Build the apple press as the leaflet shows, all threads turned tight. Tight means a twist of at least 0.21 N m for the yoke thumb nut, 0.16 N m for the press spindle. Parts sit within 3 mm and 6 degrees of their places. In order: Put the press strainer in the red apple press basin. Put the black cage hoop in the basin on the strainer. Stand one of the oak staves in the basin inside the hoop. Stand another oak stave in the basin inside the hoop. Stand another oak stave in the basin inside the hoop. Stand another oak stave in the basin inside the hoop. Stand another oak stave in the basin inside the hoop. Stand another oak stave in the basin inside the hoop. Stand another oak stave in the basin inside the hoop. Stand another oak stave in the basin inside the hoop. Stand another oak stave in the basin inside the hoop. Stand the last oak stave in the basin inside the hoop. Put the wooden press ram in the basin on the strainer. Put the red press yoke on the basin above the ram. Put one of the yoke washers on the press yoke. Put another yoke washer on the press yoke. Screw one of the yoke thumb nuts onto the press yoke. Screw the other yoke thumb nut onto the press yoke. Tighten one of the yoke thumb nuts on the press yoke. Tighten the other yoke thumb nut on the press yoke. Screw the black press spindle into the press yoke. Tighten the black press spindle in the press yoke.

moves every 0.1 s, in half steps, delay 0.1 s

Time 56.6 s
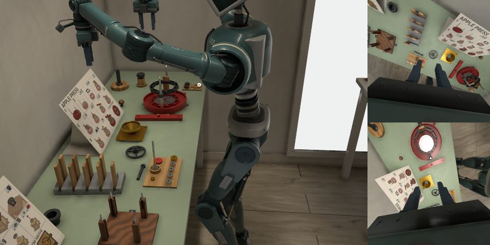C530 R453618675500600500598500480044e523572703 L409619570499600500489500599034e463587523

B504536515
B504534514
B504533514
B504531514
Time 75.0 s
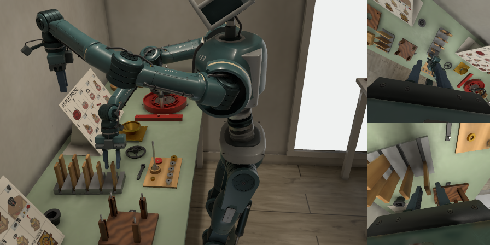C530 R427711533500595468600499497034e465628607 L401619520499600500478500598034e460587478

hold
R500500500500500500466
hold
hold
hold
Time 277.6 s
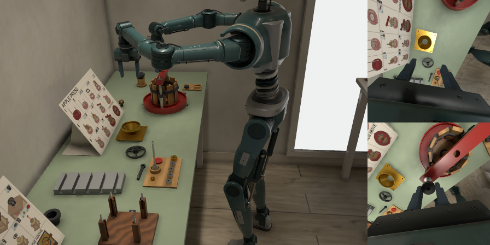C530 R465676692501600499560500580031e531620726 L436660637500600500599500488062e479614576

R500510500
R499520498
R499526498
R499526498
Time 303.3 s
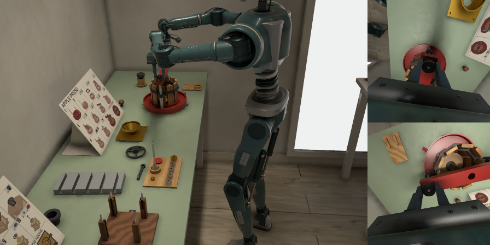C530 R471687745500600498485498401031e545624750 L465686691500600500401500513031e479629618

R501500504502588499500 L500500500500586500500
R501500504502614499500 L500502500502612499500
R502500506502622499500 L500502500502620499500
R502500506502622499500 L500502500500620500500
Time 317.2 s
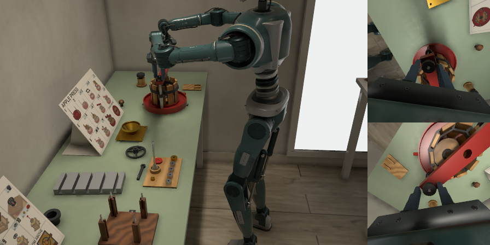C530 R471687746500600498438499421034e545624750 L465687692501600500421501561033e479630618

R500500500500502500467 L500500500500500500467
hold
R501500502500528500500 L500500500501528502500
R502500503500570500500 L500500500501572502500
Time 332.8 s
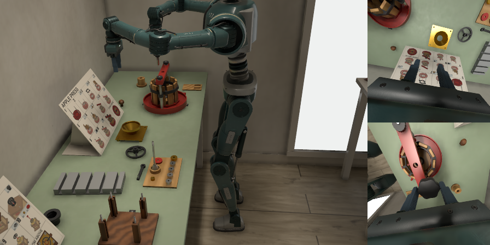C530 R462666729500600499400500503053e491615797 L418659658501600499487499401045e474612609

R533492445500436500500
R527510457500450500500
R514532478500472500500
R503536495e497514497
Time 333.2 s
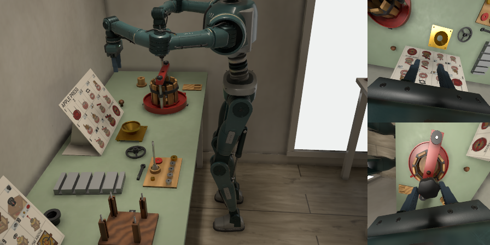C530 R467665720501600499406500465053e488615792 L418659658501600499487499401045e474612609

R500520500e500504500
Re500500500
hold
hold
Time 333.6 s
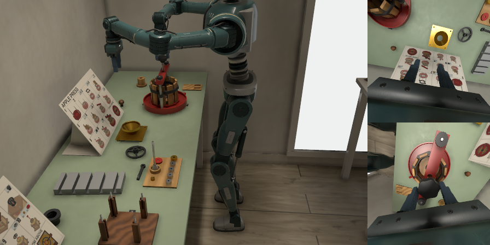C530 R468670719501600499408500461053e488617792 L418659658501600499487499401045e474612609

hold
R497502497498500498500
R496506493
R497508495
R500506498
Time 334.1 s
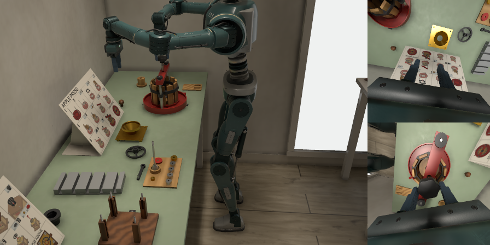C530 R467671719502600498408501461053e488618791 L418659658501600499487499401045e474612609

R500506500
R500506500
R500504500
hold
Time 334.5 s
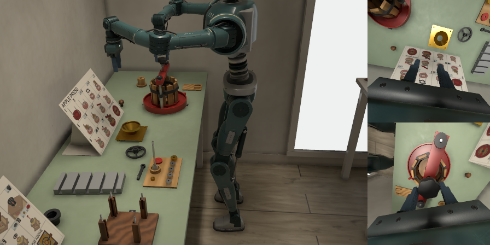C530 R467672719501600498408501461053e488618791 L418659658501600499487499401045e474612609

hold
R500510500
R500522500
R500526500
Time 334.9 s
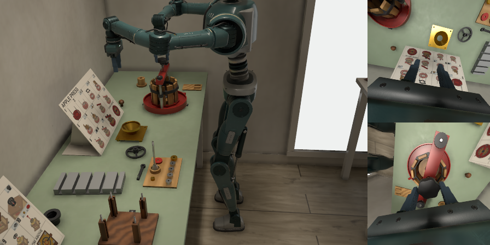C530 R467673719501600498408501461053e488619791 L418659658501600499487499401045e474612609

R500522500
R500518500
R500514500498508500500
R500506500500548500500
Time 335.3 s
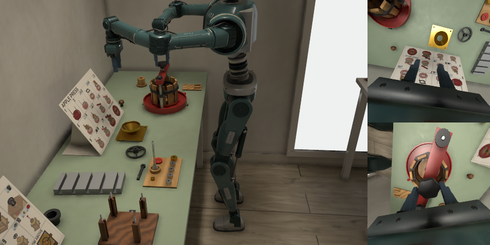C530 R467679719501600498408501461053e488622791 L418659658501600499487499401045e474612609

R498502500500592498500
R498502500502614498500
R498502502502618498500e500500500
R497502503502620498500
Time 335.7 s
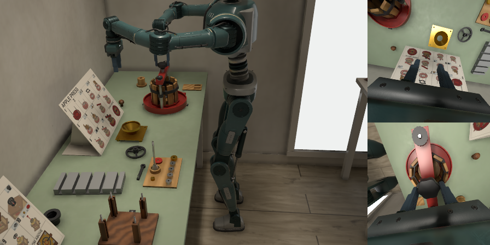C530 R467679718501600497401501515053e488623791 L418659658500600499487499401045e474612609

R497502503500620498500
R497502503499620496500
R497502503499620496500
R497502505502620498500
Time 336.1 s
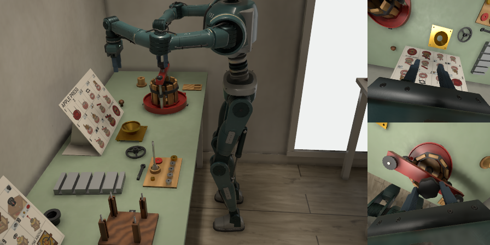C530 R468679718501600497449503586053e488624791 L418659658500600499487499401045e474612609

R497502505502620498500
R497502507502620500500
R497502507502620500500e503504505
R497502507503620497500
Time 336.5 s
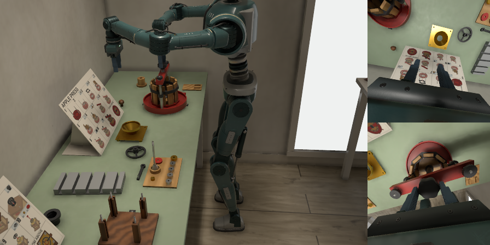C530 R468679718501600497533503594053e489626791 L418659658501600499487499401045e474612609

R499502506503620497500
R499502506503620497500
R499502506503612497500
R499502506503572495500e500500500
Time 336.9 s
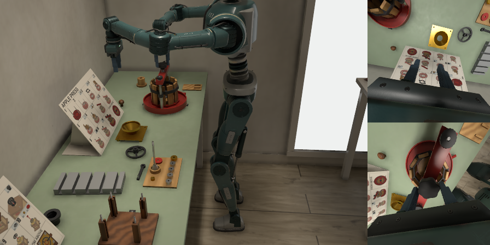C530 R467680718500600496594501535053e489627792 L418659658501600499487499401045e474612609

hold
R501502506503506497500
hold
hold
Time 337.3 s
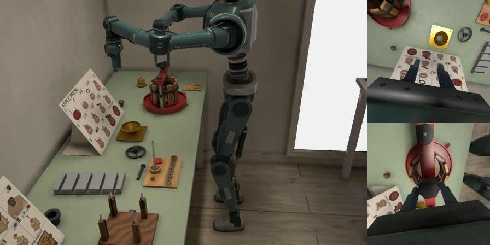C530 R467680718500600496600500504053e489627792 L418659658501600499487499401045e474612609

R500498500500500500500
hold
hold
hold
R500500502500500500512
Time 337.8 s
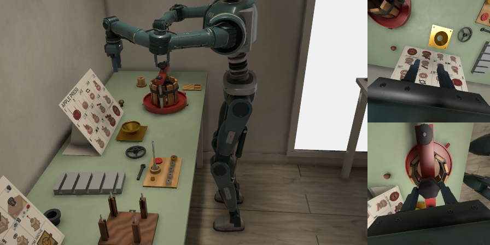C530 R467680718500600497600500503053e489627791 L418659658501600499487499401045e474612609

hold
hold
hold
R500500500500496500500
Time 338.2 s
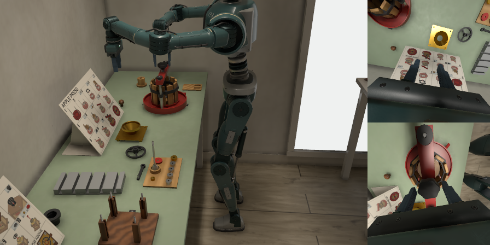C530 R467680718500600497600500503065e489627792 L418659658501600499487499401045e474612609

R500502502502458500500
R501504504502412500500
R500502502500388500500
R500500502498382500500
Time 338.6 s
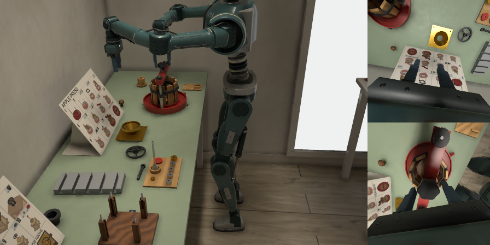C530 R468680719502600497585500553065e489626791 L418659658501600499487499401045e474612609

R500500500498380502500
R500500500498380502500
R500500498498378502500
R500500500498380502500
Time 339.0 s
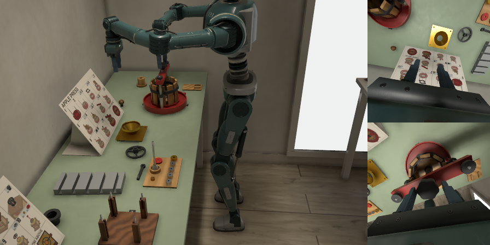C530 R468680719502600497523502597065e489626792 L418659658501600499487499401045e474612609

R500500500498380502500
R500500500498380502500
R500500500498380502500
R500500500498380502500e497484497
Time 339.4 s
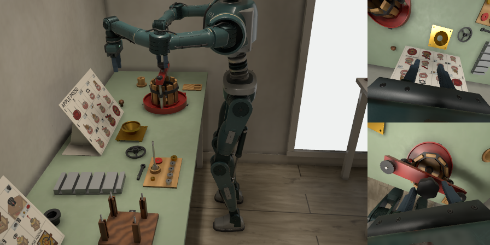C530 R467680719501600497439503579065e489624792 L418659658501600499487499401045e474612609

R500498500500380502500
R500498500500380502500
R500500500498380500500
R500500500498380500500
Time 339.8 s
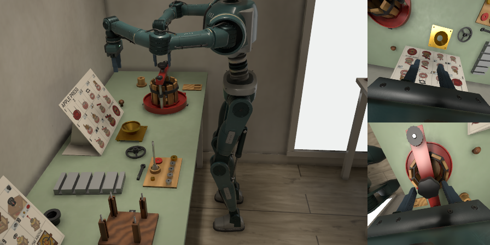C530 R468680719501600498400501503065e488622791 L418659658501600499487499401045e474612609

R500500500498380502500
R500500500498380502500
R500500500500380502500
R500500500500380500500
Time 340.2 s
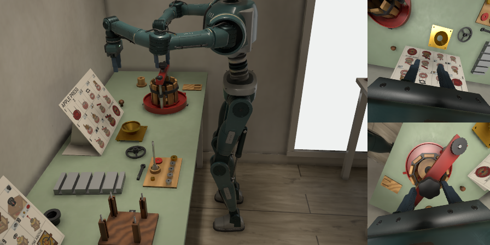C530 R468680719501600497434499425065e488622792 L418659658501600499487499401045e474612609

R500500500498380500500
R500500500498380502500
R500500500498380502500
R500500500498380502500
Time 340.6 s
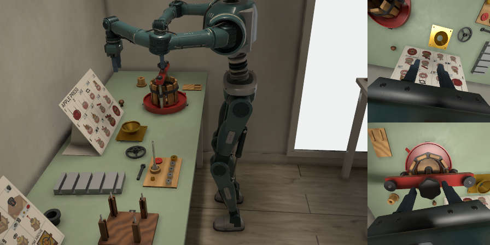C530 R468680719501600497517497401065e488621792 L418659658501600499487499401045e474612609

R500500500500380502500
R500500500500384502500e497486497
R500500498500420500500
R500498500500466500500
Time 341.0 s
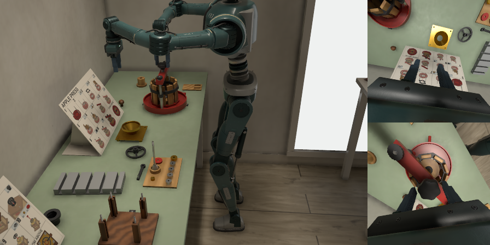C530 R468680719501600498587498451065e488619791 L418659658501600499487499401045e474613609

hold
hold
R500500500500500500460
R498502500500500500460
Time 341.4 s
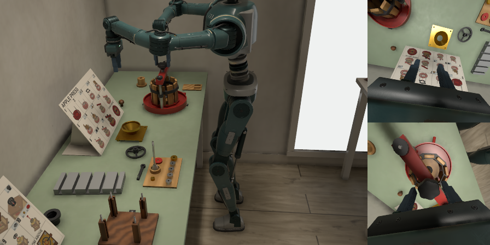C530 R468680719501600498588498453065e488619791 L418659658501600499487499401045e474613609

R500500500500500500460
R500500500500500500490
R500500500500504500490
R500500500500540500490
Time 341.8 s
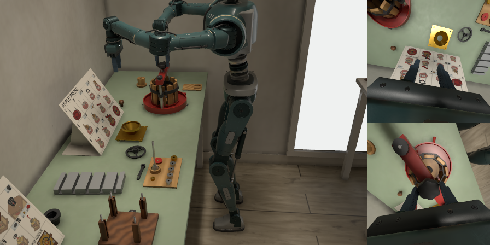C530 R468680719501600498588498453053e488619791 L418659658501600499487499401045e474613609

R500500500500586500500
R498502500502614498500
R498502500502620498500
R498502500502620498500
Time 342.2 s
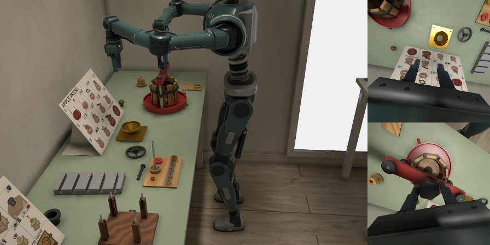C530 R468680718502600498544497410053e488620791 L418659658501600499487499401045e474613609

R497502503500620500500
R497502503502622500500e500500500
R497502503502622498500
R497502505502620498500
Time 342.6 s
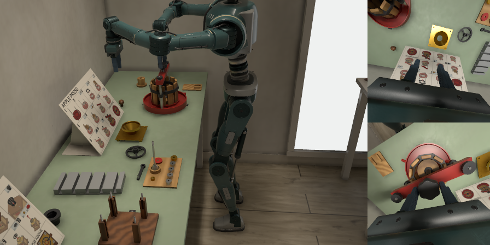C530 R468680718502600497458498409053e488620791 L418659658501600499487499401045e474613609

R497502505502620500500
R497502507504620499500e500498500
R499502506503622497500
R499502506503622495500
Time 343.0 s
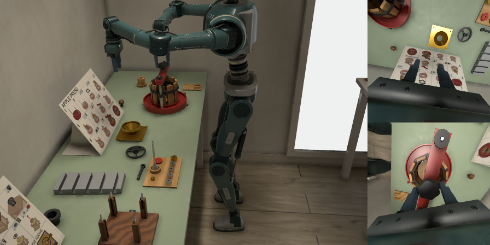C530 R467680718500600496401500486053e488621792 L418659658501600499487499401045e474613609

R499502506503620495500
R501502506503620495500
R501500506503620495500e500498500
R503500505503620493500
